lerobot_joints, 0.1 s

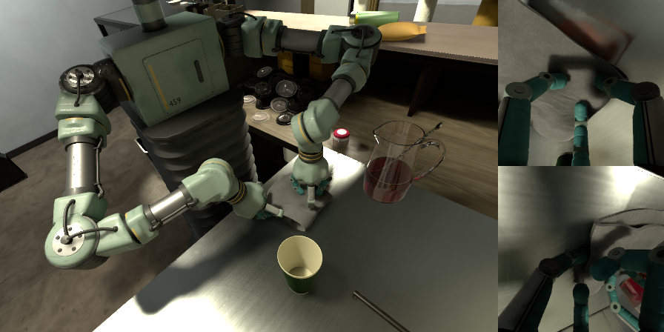R joints 61 30 -85 119 -141 76 166, 400 17 929, 8 48 -87, 15 86 49, 10, tips 0 0 146, 17 10 109, -17 10 108. L joints 85 34 -105 112 -128 90 129, 441 139 938, 1 0 -100, 25 97 0, 40, tips 0 28 146, 25 -14 146, -24 -14 146. Torso joints 464. Camera 769 -218 1519, -65 35 -68, 59 79 -15
{"right_j1.pos": 61.4, "right_j2.pos": 29.9, "right_j3.pos": -84.7, "right_j4.pos": 118.6, "right_j5.pos": -141.2, "right_j6.pos": 76.0, "right_j7.pos": 166.2, "right_grip.pos": 7, "right_thumb_x.pos": 0.0, "right_thumb_y.pos": -0.1, "right_thumb_z.pos": 146.4, "right_index_x.pos": 16.9, "right_index_y.pos": 10.0, "right_index_z.pos": 108.8, "right_middle_x.pos": -16.6, "right_middle_y.pos": 9.7, "right_middle_z.pos": 108.3, "left_j1.pos": 84.8, "left_j2.pos": 33.9, "left_j3.pos": -104.8, "left_j4.pos": 111.5, "left_j5.pos": -127.8, "left_j6.pos": 89.7, "left_j7.pos": 128.7, "left_grip.pos": 28, "left_thumb_x.pos": 0.0, "left_thumb_y.pos": 27.7, "left_thumb_z.pos": 146.5, "left_index_x.pos": 24.7, "left_index_y.pos": -14.1, "left_index_z.pos": 146.1, "left_middle_x.pos": -24.1, "left_middle_y.pos": -14.0, "left_middle_z.pos": 146.2, "t1.pos": 464.3}

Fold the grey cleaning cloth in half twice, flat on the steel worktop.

{"right_j1.pos": 59.8, "right_j2.pos": 29.2, "right_j3.pos": -83.8, "right_j4.pos": 117.6, "right_j5.pos": -142.4, "right_j6.pos": 76.5, "right_j7.pos": 165.2, "right_grip.pos": 7, "right_thumb_x.pos": 0.0, "right_thumb_y.pos": -0.6, "right_thumb_z.pos": 146.6, "right_index_x.pos": 16.8, "right_index_y.pos": 9.9, "right_index_z.pos": 108.7, "right_middle_x.pos": -17.0, "right_middle_y.pos": 9.6, "right_middle_z.pos": 108.1, "left_j1.pos": 84.6, "left_j2.pos": 34.0, "left_j3.pos": -105.0, "left_j4.pos": 111.5, "left_j5.pos": -127.8, "left_j6.pos": 89.6, "left_j7.pos": 128.8, "left_grip.pos": 31, "left_thumb_x.pos": 0.0, "left_thumb_y.pos": 29.3, "left_thumb_z.pos": 147.1, "left_index_x.pos": 28.1, "left_index_y.pos": -14.8, "left_index_z.pos": 146.9, "left_middle_x.pos": -24.9, "left_middle_y.pos": -13.6, "left_middle_z.pos": 146.0, "t1.pos": 464.1}
